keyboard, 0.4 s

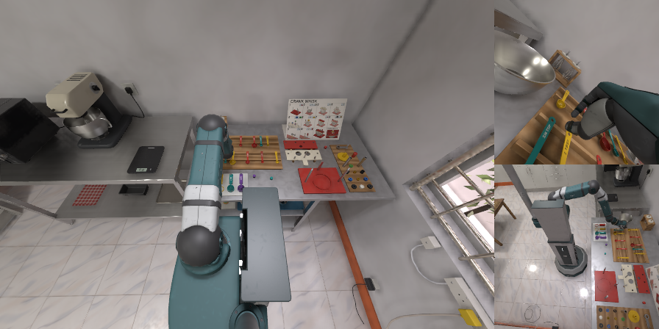R -127 845 771, 1 95 32, 0 -32 95, 3, tips 15 34 124, 16 60 125, 7 43 74. Base. Head -90 53. Camera 922, 0 80 60, 100 0 0

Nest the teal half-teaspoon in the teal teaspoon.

> a6 f1 w63 i1 q1
